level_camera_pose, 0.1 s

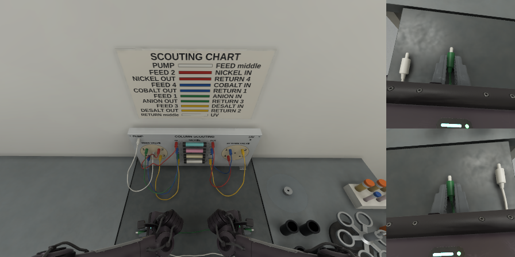R 231 833 159, 67 75 2, 2 1 -100, 12. L -215 834 151, -67 74 -1, -2 0 100, 12. Base. Head 0 48. Camera 852, 0 74 67, 100 0 0
R558708290567575502502501400012 L446708288433574499498500600012 B500500500 E500500

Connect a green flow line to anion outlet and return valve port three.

R558704291565576506507502400000 L447704289435576503503498600000 E501500
